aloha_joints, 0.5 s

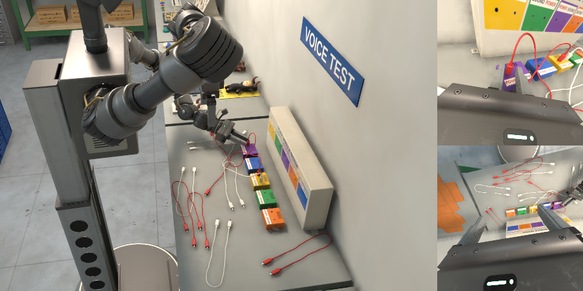R joints 136 31 -94 136 -73 41 -160, 345 -177 474, 0 0 -100, 0 100 0, 110. L joints 43 44 -105 89 37 -11 -119, 573 205 56, 81 -51 -30, -53 -85 0, 24. Torso joints 841. Base. Camera 181 -1137 1086, 16 78 -60, 98 -20 0
[0.758, 0.760, -1.826, 1.548, 0.648, -0.194, -2.078, 0.22, 2.377, 0.535, -1.641, 2.369, -1.268, 0.720, -2.788, 1.00, 0.841, 0.000, 0.000, 0.000]

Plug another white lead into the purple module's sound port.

[1.096, 1.047, -1.845, 2.085, -0.049, -0.528, -1.585, 0.22, 2.377, 0.537, -1.643, 2.366, -1.270, 0.721, -2.794, 1.00, 0.841, 0.000, 0.000, 0.000]
